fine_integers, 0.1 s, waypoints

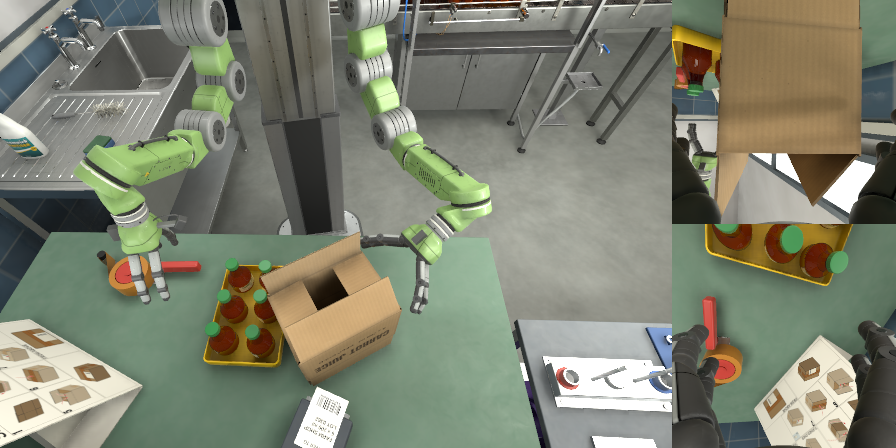R 537 -340 248, 20 -7 -98, 98 10 19, 126, tips 19 -78 144, 18 77 144, -18 78 144, -18 -77 144. L 611 144 196, 37 -80 -47, 91 42 -1, 126, tips 19 98 130, 18 -99 131, -18 -99 131, -18 99 131. Base. Camera 942 25 897, -58 4 -82, 13 99 -5
53715,-33993,24793,19817,21810,1208,12610,1862,-7809,14390,1842,7748,14440,-1842,7781,14438,-1842,-7749,14446,61060,14367,19584,11444,18046,-6943,12610,1857,9845,12958,1842,-9870,13141,-1842,-9908,13136,-1842,9873,13122,0,0,0

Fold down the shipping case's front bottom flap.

53730,-33990,24777,19972,21768,1199,12610,1859,-7760,14405,1842,7785,14425,-1842,7754,14408,-1842,-7786,14431,61363,14723,19541,11580,17669,-7277,12610,1857,10155,12705,1842,-10253,12903,-1842,-10276,12886,-1842,10178,12894,0,28,1
